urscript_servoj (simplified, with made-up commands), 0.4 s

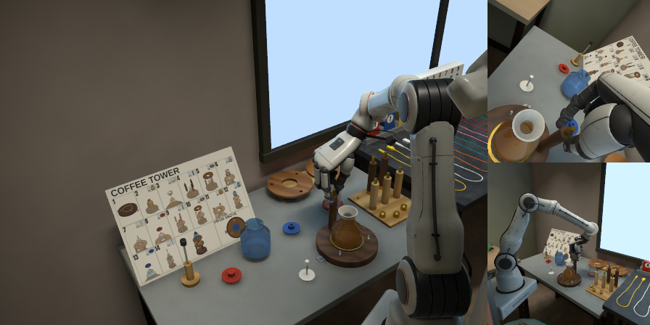R joints 50 19 100 7 94 -150, 448 -277 159, -1 1 -100, 50 87 0, 0, tips 6 53 177, 36 80 179, 9 63 98, -14 58 88, -31 57 79. Torso joints 396. Base. Camera -83 663 935, 59 -62 -52, -75 -66 -7
servoj([0.8690, 0.3401, 1.7448, 0.1245, 1.6353, -2.6250])
rq_move(255)
set_thumb([0.006, 0.053, 0.177])
set_index([0.036, 0.080, 0.179])
set_middle([0.009, 0.063, 0.098])
set_ring([-0.014, 0.058, 0.088])
set_little([-0.031, 0.057, 0.079])
set_torso([0.396])
set_base([0.000, 0.000, 0.0000])

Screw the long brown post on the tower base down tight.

servoj([0.8689, 0.3415, 1.7438, 0.1253, 1.6332, -2.6252])
set_thumb([0.023, 0.063, 0.174])
set_index([0.029, 0.069, 0.173])
set_middle([0.009, 0.063, 0.097])
set_ring([-0.014, 0.058, 0.089])
